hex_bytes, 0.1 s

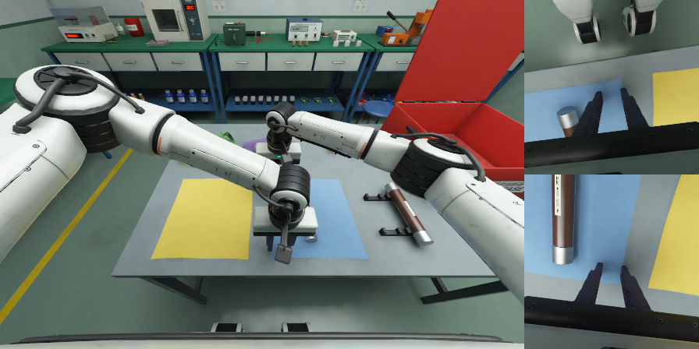R 47 486 394, 0 100 0, -100 0 0, 36. L 46 486 175, 0 100 0, -100 0 0, 36. Base. Head 0 48. Camera 1299, 0 74 67, 100 0 0

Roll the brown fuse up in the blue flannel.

8007F4801800800800B7E8007F9803800800800B72800800800800800
